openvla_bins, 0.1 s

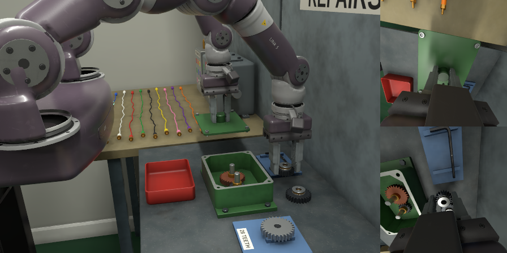R 220 93 830, 5 94 33, 99 -9 12, 41. L 85 -26 1016, 5 94 34, 99 -10 11, 27. Base. Camera 428, -6 -94 -34

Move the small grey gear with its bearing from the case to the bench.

128 135 130 128 128 128 83 128 128 128 128 128 128 47 128 128 128
